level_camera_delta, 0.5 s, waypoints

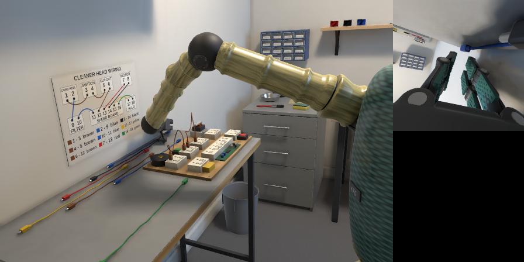R -169 452 1510, 19 31 93, -98 1 20, 23. Camera 499, -2 31 95, 100 6 0

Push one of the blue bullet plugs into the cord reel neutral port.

R498521500501503500501
